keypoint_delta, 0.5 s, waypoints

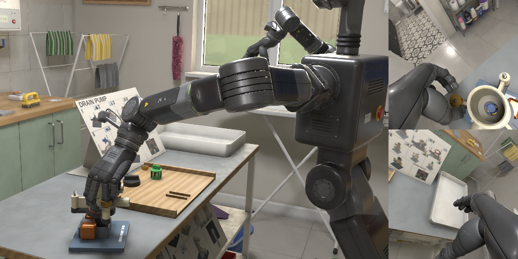R 236 169 1680, 0 100 0, -79 0 61, 96, tips 15 -12 123, 21 106 124, 4 106 125, -13 107 122, -28 104 102. L -195 413 973, -6 99 13, 53 -8 84, 35, tips 17 -20 125, 23 -70 125, 6 -70 126, -10 -40 66, -21 -39 60. Base. Camera 539, 1 23 97, 100 -4 0

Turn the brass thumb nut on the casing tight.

R499500500 L505500493491501486507498512t496495499i500501500m500500500r500500500l500500500 B500500500
